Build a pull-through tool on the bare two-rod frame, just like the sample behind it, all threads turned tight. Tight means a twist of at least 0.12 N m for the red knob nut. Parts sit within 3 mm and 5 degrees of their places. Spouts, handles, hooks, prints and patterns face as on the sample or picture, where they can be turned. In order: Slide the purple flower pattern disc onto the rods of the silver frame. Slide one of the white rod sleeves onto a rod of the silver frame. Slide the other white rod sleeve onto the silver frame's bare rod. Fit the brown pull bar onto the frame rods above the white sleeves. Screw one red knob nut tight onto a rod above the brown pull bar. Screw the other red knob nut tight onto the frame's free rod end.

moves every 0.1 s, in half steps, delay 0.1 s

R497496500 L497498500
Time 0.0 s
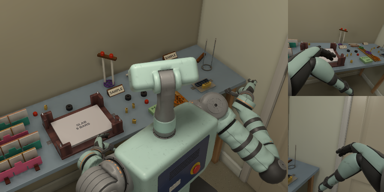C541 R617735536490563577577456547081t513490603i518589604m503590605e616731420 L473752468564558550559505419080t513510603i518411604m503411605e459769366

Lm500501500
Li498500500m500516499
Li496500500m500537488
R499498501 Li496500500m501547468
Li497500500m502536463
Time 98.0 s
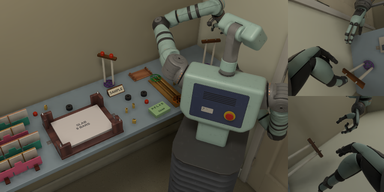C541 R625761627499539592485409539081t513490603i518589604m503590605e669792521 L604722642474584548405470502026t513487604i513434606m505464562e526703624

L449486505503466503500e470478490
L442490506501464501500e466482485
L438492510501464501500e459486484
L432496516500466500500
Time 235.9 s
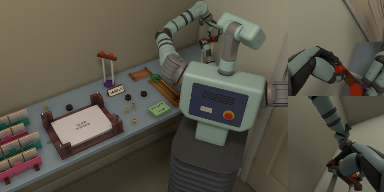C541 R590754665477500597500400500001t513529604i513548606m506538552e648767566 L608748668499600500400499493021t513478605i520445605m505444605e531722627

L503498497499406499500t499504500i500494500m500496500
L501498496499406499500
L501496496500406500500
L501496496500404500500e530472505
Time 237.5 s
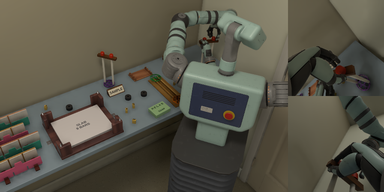C541 R591754665477500597500400500001t513529604i513548606m506538552e648767566 L608747668501600500559500419031t513483605i520439605m505439605e551699625

Lt500496500i500502500m500502500
Lt500490500i500508500m500508500
L500498497500502500500i500509500m500509500
Lt500495499i499502500m500502500
L500498497500502500500t501493497i499500499m500501498
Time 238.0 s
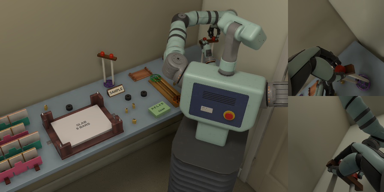C541 R591754665477500597500400500001t513529604i513548606m506538552e648767566 L609747668500600500558500419018t513476605i520445605m505446605e551699625

L500498497500504500500t501488496i499502499m500502498
L500496497500512500500m500504498
L500496497500548500500i499506498m500505498
L500496497500586500500t500490497m500506498
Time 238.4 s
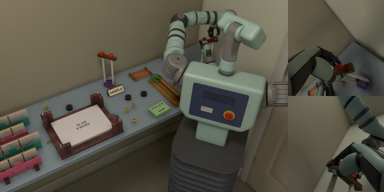C541 R591754665477500597500400500001t513529604i513548606m506538552e648767567 L609748668500600500550500413017t514474604i520444605m505445604e550700625

L497496497500604500500
L497496497500608500500m500505499
L500496497501610499500t499490497i500505499
L501496499501610499500
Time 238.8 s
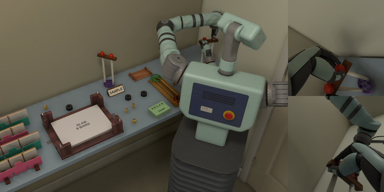C541 R591754665477500597500400500001t513529604i513548606m506538552e648767566 L608748668499600499476499403016t514474604i519445604m505445604e532710627

L501496499500610500500
L501496499499608499500
L501496499499608499500
L501496499499610499500
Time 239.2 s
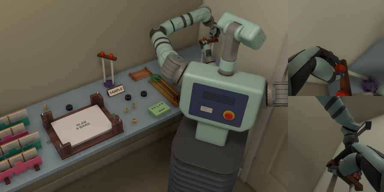C541 R591754665477500597500400500001t513529604i513548606m506538552e648767566 L608748668499600500413499452016t513474604i520445605m505445605e524718626

L503496497499610499500
L504496496500608497500
L504496496500602500500
L503496497501596501500
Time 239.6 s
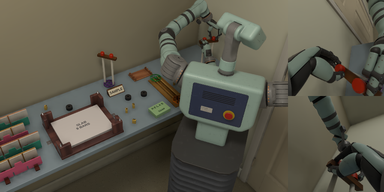C541 R591754665478500597500400500001t513529604i513548606m506538552e648767566 L608748669501600499405501530016t513474604i520445605m505445605e536722627

L503496494501568501500
L502496493501528501500
Rt505529485i508466479
L497494497501500501500
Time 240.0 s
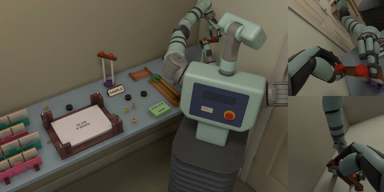C541 R591754665478500597500400500001t513529604i513548606m506538552e648767566 L609748668501600500424501565016t513474604i520445605m505446605e554717626

L499496496
hold
hold
hold
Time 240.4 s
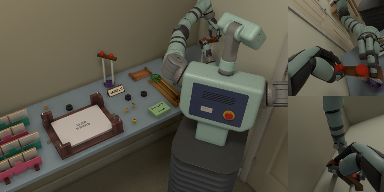C541 R591754665478500597500400500002t513529604i513548606m506538552e648767566 L608748669500600500424500565016t513474604i520445605m505446605e554717626

hold
hold
L499494493
L499494493
hold
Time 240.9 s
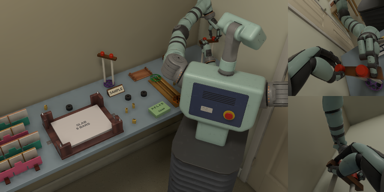C541 R591754665477500597500400500002t513529604i513548606m506538552e648767566 L608748668500600500424500565016t513474604i520445605m505445605e553717626

hold
L500496494500498500500t500493498i499503499m500503499
L500496494500488500500t500498500i500501500m500501500
L500496494501456501500t500501500i500499500m500499500
L499496496501422501500t500501500i500498500m500498500
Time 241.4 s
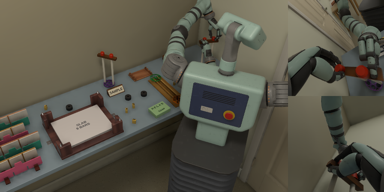C541 R591754665477500597500400500002t513529604i513548606m506538552e648767566 L608748668500600500421501562017t513475604i520445605m505445605e551718627

L497496497500408500500t500501500i500498500m500498500
L500496497499406499500t500502500i500497500m500497500
L501496496500404497500t500503500i500497500m500497500
L503496497501404499500
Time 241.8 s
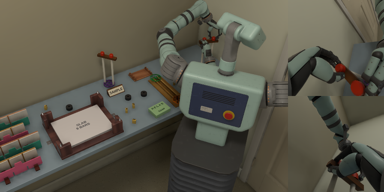C541 R590754665477500597500400500002t513529604i513548606m506538552e648767566 L608748668499600500400499503021t512477604i520442605m505443605e531722627

L501498496500406500500t501504500m500498500
L501496496499406499500
L501496499500406497500t500503500i500499500
L501496499500404500500m500499500
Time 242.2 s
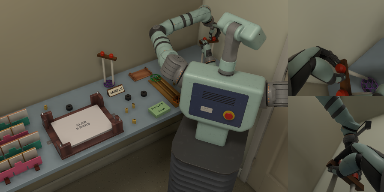C541 R591754665477500597500400500002t513529604i513548606m506538552e648767566 L608748668499600500423499436028t513481604i520440605m505440605e523716626

L503496497500404500500
L503496497500404500500
L503496497500404500500
L500496497501404501500
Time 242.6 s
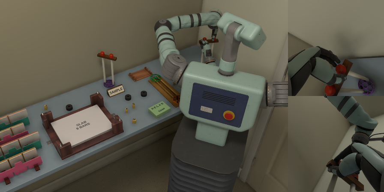C541 R591754665478500597500400500002t513529604i513548606m506538552e648767566 L608748668500600499484500401030t513482604i520439605m505439605e531708627

L500496497500404503500
L501496496499412501500
L501494496500444500500
L501494496501480501500
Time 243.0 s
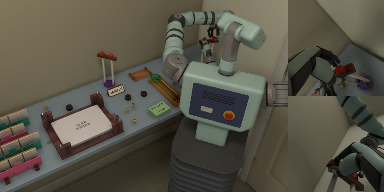C541 R591754665478500597500400500002t513529604i513548606m506538552e648767566 L608748668500600500551500414030t513482604i520439605m505439605e548700625

L500496497
hold
hold
hold
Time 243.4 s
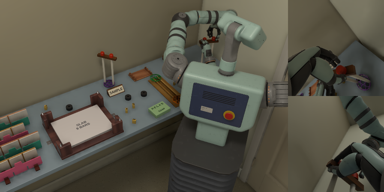C541 R591754665477500597500400500002t513529604i513548606m506538552e648767566 L608747668500600500559500419030t513482604i520439605m505439605e551698624

Lt500497500i500501500m500502500
L501498496500502500500t500492500i500507500m500508500
Lt500489500i500510500m500511500
L500498497500502500500t500499500i500502501m500501500
L500498497500504500500t500498499i499497500m500498499
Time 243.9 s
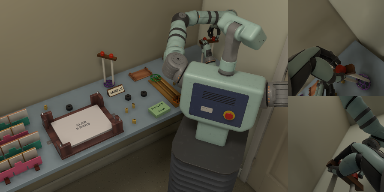C541 R591754665477500597500400500002t513529604i513548606m506538552e648767566 L608748668500600500558500419019t513477605i520445605m505445605e551698624

L500498497500512500500t501492497i499499499m500499498
L500498497500548500500t501489496i499502498m500503498
L500498497499586499500m500503499
L497496497499604499500t500491498i499506499m500505499
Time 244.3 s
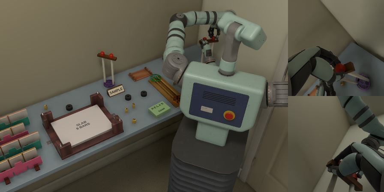C541 R591754665477500597500400500002t513529604i513548606m506538552e648767566 L609748668500600500544500410017t513474603i520443605m505444604e547701625

L497494497501610499500
L500494497501610499500
L503496497500610500500t500490497
L504496499500608500500t501489497m500504499
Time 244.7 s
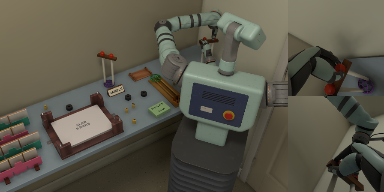C541 R591754665477500597500400500002t513529604i513548606m506538552e648767566 L608748668500600500465499406016t513474604i519444605m505446604e528711626

L503496500500608497500i500505499
L501496499500608497500
L501496499501610499500
L503496497500610500500
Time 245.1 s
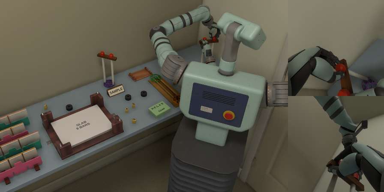C541 R591754665478500597500400500002t513529604i513548606m506538552e648767566 L608748668500600500408500461016t513474604i520444605m505446604e524720626

L503496497500608500500
L503496494500610500500
L503496494501602501500
L502496493501564501500t499489497i499507499m500505499
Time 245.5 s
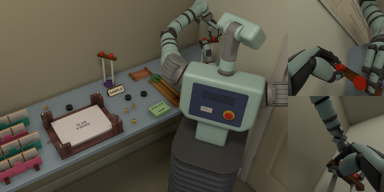C541 R591754665478500597500400500002t513529604i513548606m506538552e648767566 L608748668501600499409501541016t514474604i520444605m505446604e541721627

L500496494501524501500
L497496494
hold
L499496496
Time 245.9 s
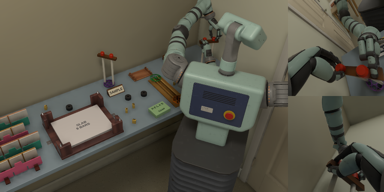C541 R591754665478500597500400500002t513529604i513548606m506538552e648767566 L609748668501600499424501565016t513474604i520445606m505446605e553717626

hold
Lt500491497i500504498m500504498
L501496496501498501500t500497499i500502499m500501499
L499496496501488501500t500501500i500499500m500499500
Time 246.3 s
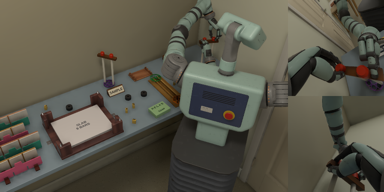C541 R591754665477500597500400500002t513529604i513548606m506538552e648767566 L609748668501600500424501565016t513474604i520445605m505446605e553717626

L499496496500456500500t500501500m500499500
L499496496500422500500t500502500i500498500m500498500
L497496497500408500500t500502500i500497500m500498500
L499496496500406500500t500506500i500495500m500494500e422516495
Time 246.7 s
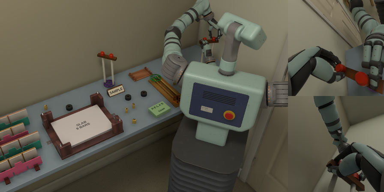C541 R591754665477500597500400500002t513529604i513548606m506538552e648767566 L609748668499600500407499537020t512476604i520443605m505444605e540721627

L501498496501404499500
L503498497501404499500i500498500
L503496497500406497500
L501496496500406497500
